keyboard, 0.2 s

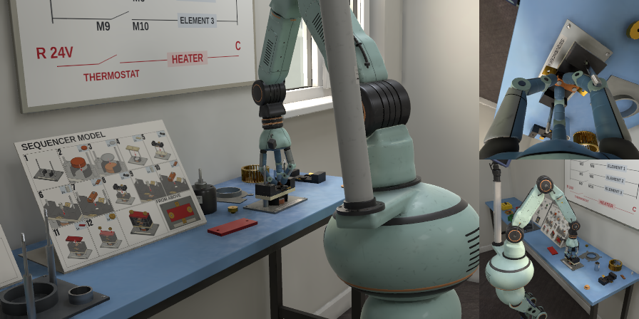R 97 371 1589, 9 99 -6, -79 11 61, 12, tips 0 -12 145, 13 8 145, -13 8 146. Base. Camera 445, -1 19 98, 100 4 0

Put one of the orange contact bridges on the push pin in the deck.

> d1 f1 w1 x12 index -1 1 0
